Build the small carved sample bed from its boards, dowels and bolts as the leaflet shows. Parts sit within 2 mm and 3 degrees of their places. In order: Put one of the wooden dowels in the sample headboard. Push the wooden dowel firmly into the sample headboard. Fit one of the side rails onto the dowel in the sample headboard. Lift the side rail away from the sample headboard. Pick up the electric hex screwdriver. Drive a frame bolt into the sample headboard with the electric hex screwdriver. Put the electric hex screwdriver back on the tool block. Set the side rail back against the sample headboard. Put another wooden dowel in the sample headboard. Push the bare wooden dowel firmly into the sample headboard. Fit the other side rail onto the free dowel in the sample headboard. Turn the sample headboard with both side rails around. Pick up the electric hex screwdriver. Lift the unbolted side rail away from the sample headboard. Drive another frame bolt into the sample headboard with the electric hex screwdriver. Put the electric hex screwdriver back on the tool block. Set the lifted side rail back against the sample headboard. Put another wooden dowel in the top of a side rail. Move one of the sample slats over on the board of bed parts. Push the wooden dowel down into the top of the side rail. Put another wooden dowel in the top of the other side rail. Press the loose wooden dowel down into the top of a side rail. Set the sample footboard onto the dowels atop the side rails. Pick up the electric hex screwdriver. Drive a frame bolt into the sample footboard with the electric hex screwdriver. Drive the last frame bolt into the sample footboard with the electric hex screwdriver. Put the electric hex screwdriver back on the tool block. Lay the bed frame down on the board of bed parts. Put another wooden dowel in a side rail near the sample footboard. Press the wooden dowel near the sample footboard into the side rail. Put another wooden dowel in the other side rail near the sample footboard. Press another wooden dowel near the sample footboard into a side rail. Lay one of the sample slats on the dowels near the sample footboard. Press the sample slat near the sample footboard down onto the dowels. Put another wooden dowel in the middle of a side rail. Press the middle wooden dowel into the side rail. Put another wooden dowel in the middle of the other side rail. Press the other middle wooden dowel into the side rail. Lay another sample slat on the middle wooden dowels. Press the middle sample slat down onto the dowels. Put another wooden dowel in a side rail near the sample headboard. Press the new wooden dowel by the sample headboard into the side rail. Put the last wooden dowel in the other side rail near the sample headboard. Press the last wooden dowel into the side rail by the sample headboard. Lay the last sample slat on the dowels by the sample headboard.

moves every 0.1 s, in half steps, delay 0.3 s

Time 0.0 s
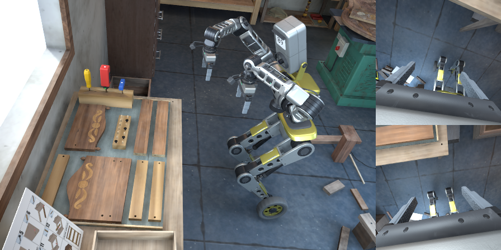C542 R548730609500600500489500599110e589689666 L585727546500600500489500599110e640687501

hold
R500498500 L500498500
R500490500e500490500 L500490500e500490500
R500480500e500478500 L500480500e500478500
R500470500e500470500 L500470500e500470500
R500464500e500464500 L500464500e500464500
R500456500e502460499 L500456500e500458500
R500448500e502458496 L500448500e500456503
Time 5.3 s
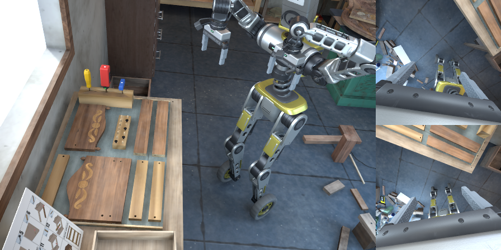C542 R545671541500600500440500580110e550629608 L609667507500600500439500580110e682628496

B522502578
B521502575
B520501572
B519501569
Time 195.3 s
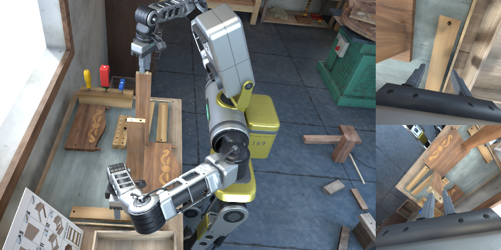C542 R477675520499600500450500414020e521632576 L463769428500600501499501400062e493683368

L500476500
hold
hold
hold
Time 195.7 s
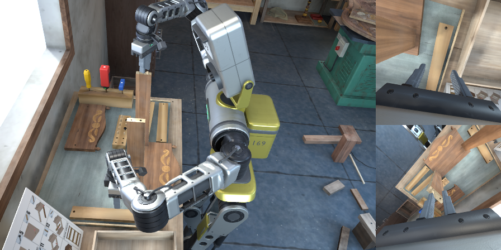C542 R477675520499600500450500414020e521632576 L463754428500600501499501400062e494677366

R498492504500498500497 L500500500
R495484509500496497500
R486484527500488497500
R472494545501476494500
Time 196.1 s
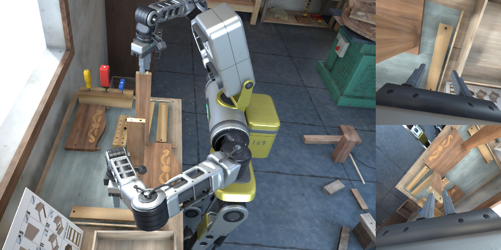C542 R476675520499600500450500413020e521632576 L463754428500600501499501400062e494677366

R460516565499466493500
R452542574501460492500
R454566568501462492500
R461586554501466492500
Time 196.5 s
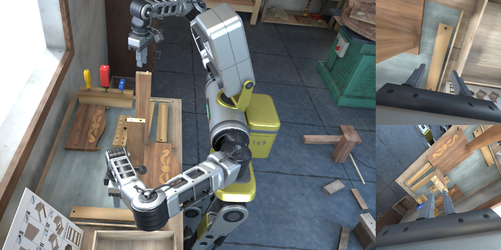C542 R471674530504600500466501406017e519636578 L463754428500600501499501400062e494677366

R465600543501470494500e483540511
R469610535501472494500e482536507
R471612531501474494500
R471612531501476494500
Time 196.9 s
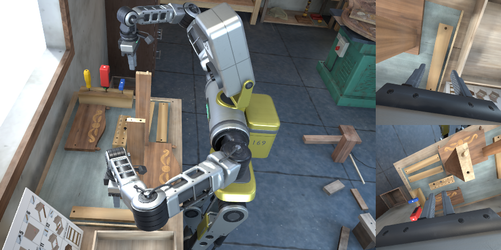C542 R461692543510599502492503400017e515646582 L463754428500600501499501400062e494677366

R472614533501476494500
R472612533501474494500e470552498
R473612534501474494500
R476612537501474494500
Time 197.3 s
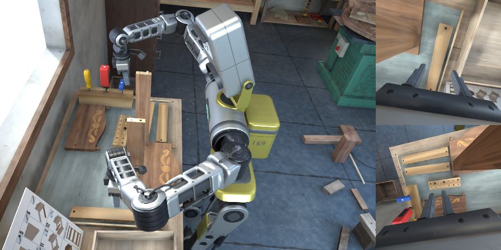C542 R455718550515599505512503401017e509655582 L463754428500600501499501400062e494677366

R479612540501474494500e474558493
R480610539499474496500e473556488
R480604536499474496500e473550483
R482592532500478497500e474546480
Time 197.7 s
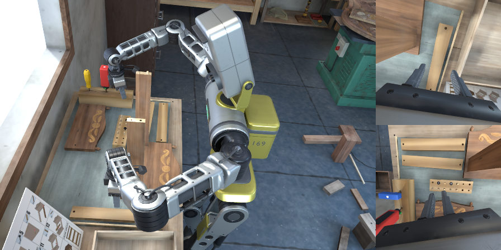C542 R450743558519598509532502405017e502667581 L463754428500600501499501400062e494677366

R486568524500484497500
R493542516500488497500
R495518507
R498504501
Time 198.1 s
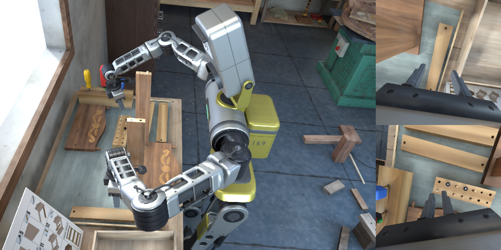C542 R446763565521597512547500412017e496677576 L463754428500600501499501400062e494677366

R500500500
hold
hold
hold
hold
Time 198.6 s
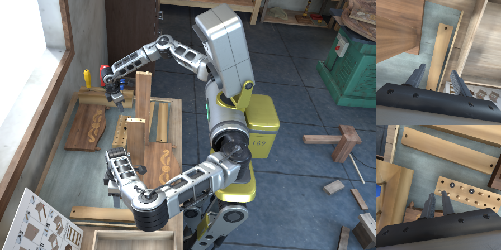C542 R446766566521597512549500413017e496679575 L463754428500600501499501400062e494677366

R503498500
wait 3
R499514498
R499530498
R500540500
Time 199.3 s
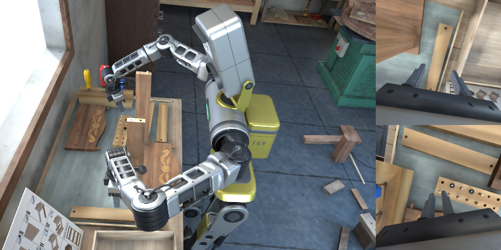C542 R446766566521597512549500413017e496678576 L463754428500600501499501400062e494677366

R500542500
R500534500
R500520500
R500510500
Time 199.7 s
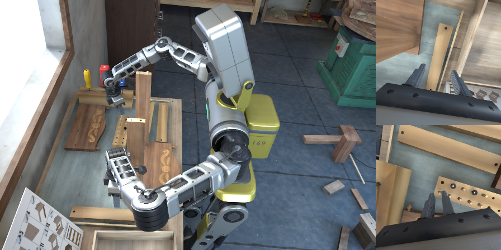C542 R446772566521597512549500413017e494683574 L463754428500600501499501400062e494677366

hold
hold
hold
R500498500500500500483
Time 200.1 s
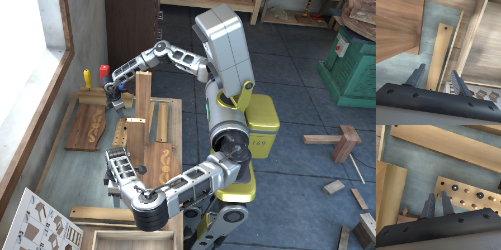C542 R446777566521597512549500413017e494685573 L463754428500600501499501400062e494677366

hold
R500500500
hold
hold
hold
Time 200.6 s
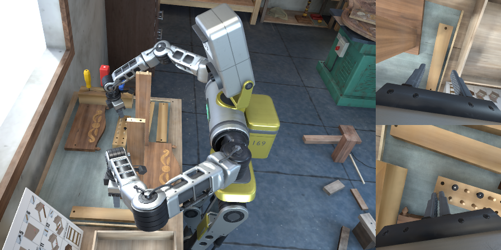C542 R446776566521597512549500413006e494684573 L463754428500600501499501400062e494677366

hold
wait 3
R499488498
R499472498
R502448493498502501500
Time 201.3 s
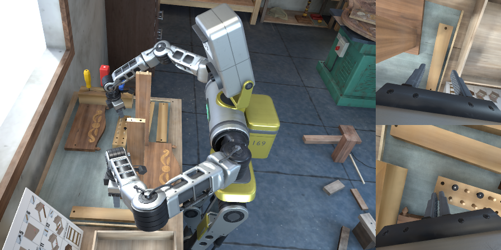C542 R446776566521597512549500413006e494685573 L463754428500600501499501400062e494677366

R506428485500506500500
R510412471500512500500
R513402456500518500500e516448513
R519398444500524500500e515446509
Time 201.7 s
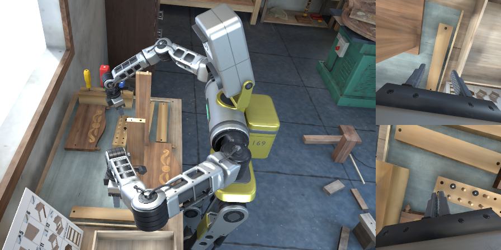C542 R446766564521597512547500412006e496679576 L463754428500600501499501400062e494677366

R521396437499526498500
R520394433499528498500
R520394433502528499500
R522396431502528499500
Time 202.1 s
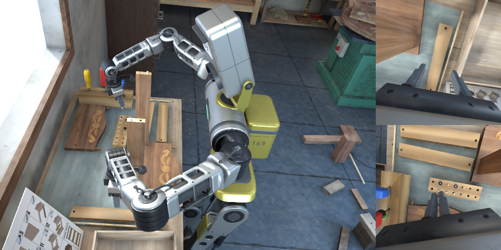C542 R449746554521597509534501406006e500667579 L463754428500600501499501400062e494677366

R522396431500528500500
R521400427500530500500e498450478
R520406420500532500500
R520416413499534498500
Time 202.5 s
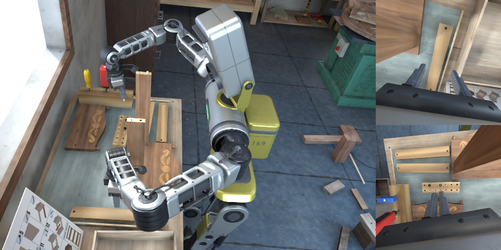C542 R455719537522597504511501401006e501658577 L463754428500600501499501400062e494677366

R519426403497536500500
R519434395497540503500
R520436391497542503500e488452450
R522438390497542500500e491450443
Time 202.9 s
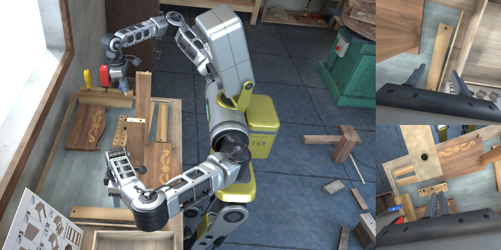C542 R459702521523597498488501401006e499648570 L463754428500600501499501400062e494677366

R525440390497542500500e494454441
R529444389497544500500e498454440
R535448390497544500500
R540450391499546498500
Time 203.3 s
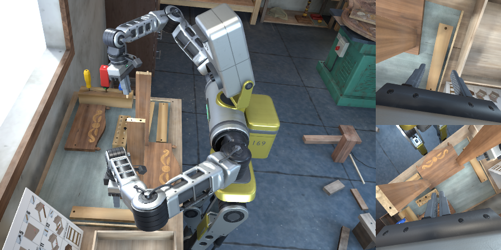C542 R464688496520598490458499409006e497637557 L463754428500600501499501400062e494677366

R543454394497546497500
R542460402497542497500
R536472414499538498500
R526490436499528498500
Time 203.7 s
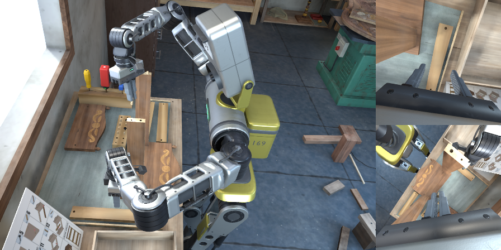C542 R472676472515597483430499429006e498627543 L463754428500600501499501400062e494677366

R514504460499518498500
R505514483
R502516496
R501510502
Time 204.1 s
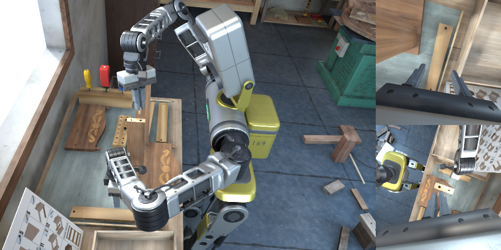C542 R479672454512597479414499450006e501622533 L463754428500600501499501400062e494677366

hold
hold
hold
R499502498
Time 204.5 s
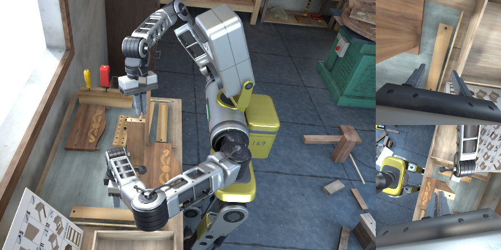C542 R480674454512597479413499450006e500623533 L463754428500600501499501400062e494677366

R499504498
R499506498
R500508500
R500510500
R500508500
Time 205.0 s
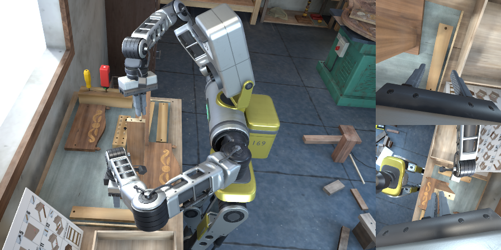C542 R479675454512597479413499450006e500623532 L463754428500600501499501400062e494677366

hold
hold
R500498500
hold
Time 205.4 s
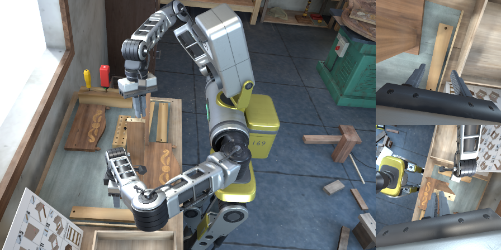C542 R479676454512597479413499450006e500623532 L463754428500600501499501400062e494677366

hold
hold
hold
hold
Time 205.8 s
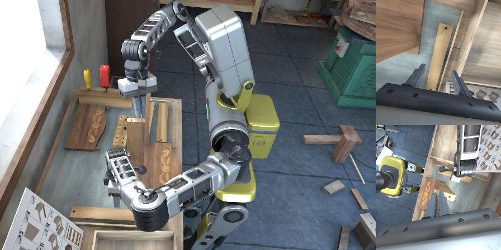C542 R479676454512597479413500450006e500623532 L463754428500600501499501400062e494677366

hold
R500500500
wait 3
R500500500500500500514
hold
hold
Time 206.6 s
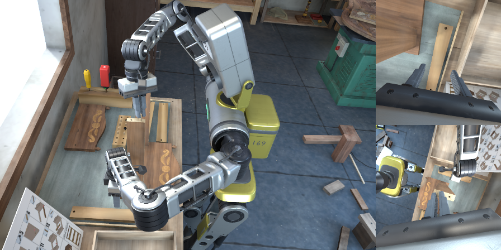C542 R479676454512597479413499450006e500623532 L463754428500600501499501400062e494677366

R500498500501500502500
R501496502504500502500
R500490503507500502500
R500486503508500504500
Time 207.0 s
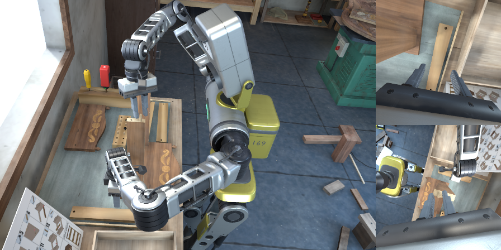C542 R479676454511597479413499450020e500623532 L463754428500600501499501400062e494677366

R498484501507500505500
R498488501505500503500
R496494498508500504500
R492498496512500506500
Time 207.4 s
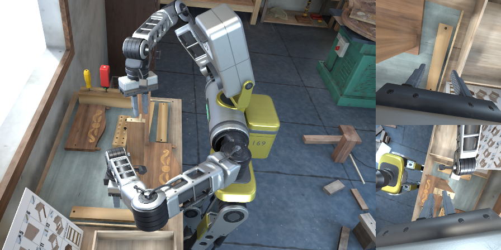C542 R479673454508598485413499450020e502621530 L463754428500600501499501400062e494677366

R489504493515500509500
R485510491518500509500
R487520493515500509500
R493528495509500505500
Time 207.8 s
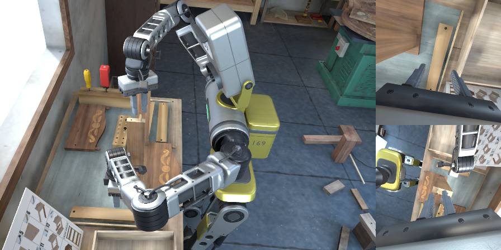C542 R478673453504600493413500450020e503620524 L463754428500600501499501400062e494677366

R496534498
R497544500
R499548498
R499548498
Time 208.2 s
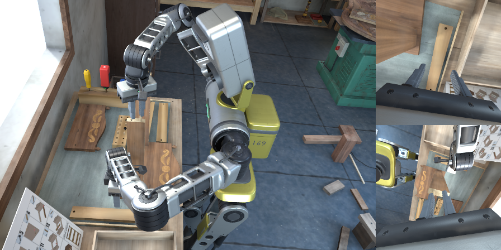C542 R476676452500600500413500450021e503620519 L463754428500600501499501400062e494677366

R499544498
hold
R496532498
R496516498
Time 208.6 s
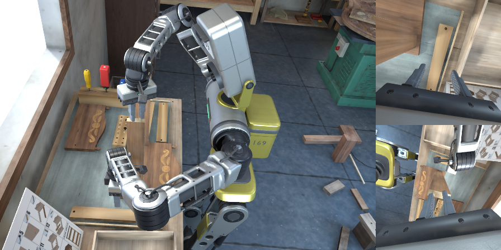C542 R476678452500600500413500450021e502620519 L463754428500600501499501400062e494677366

R496502498
R495486497
R499480498
hold
